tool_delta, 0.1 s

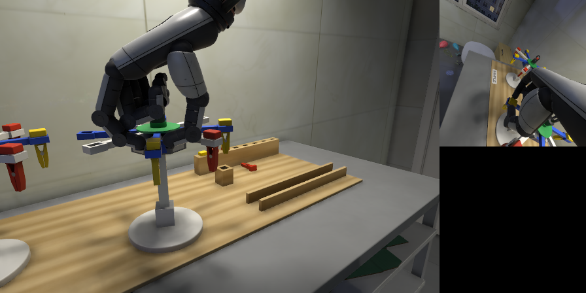R -93 114 369, -3 100 0, -99 -3 -14, 10, tips 25 45 154, 25 88 156, 9 63 90, -14 61 80, -31 59 73. Base. Camera 329, 0 29 96, 100 2 0

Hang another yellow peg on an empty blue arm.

R500500500500500500504t500497501i500504501m500499512r500497510l501497507 B500500500
